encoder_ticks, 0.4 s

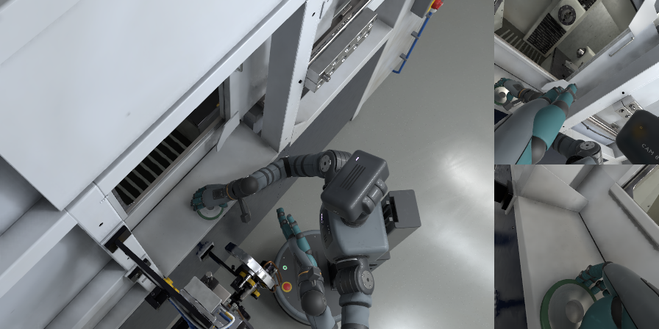R joints 26 22 -22 123 10 -96 24, 477 -149 918, 16 -8 -98, 99 5 16, 93, tips 15 -7 124, 21 100 125, 4 102 125, -12 96 121, -28 96 106. L joints 132 77 -79 129 -12 51 -115, 183 43 1314, -62 -77 -15, -78 59 20, 30, tips 55 -104 74, 26 -143 97, 5 -153 102, -17 -145 98, -40 -123 85. Torso joints 710. Camera 425 411 2664, -5 -38 -93, -100 8 2
2343,2295,1800,3443,2157,957,2323,93,15,-7,124,21,100,125,4,102,125,-12,96,121,-28,96,106,3546,2924,1148,3512,1907,2628,741,30,55,-104,74,26,-143,97,5,-153,102,-17,-145,98,-40,-123,85,710

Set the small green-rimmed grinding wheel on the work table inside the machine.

2384,2283,1802,3465,2169,895,2322,78,16,20,127,21,81,127,4,95,126,-12,93,122,-28,96,106,3547,2925,1148,3513,1908,2627,742,30,56,-103,74,26,-143,97,4,-153,102,-18,-145,98,-41,-123,85,710
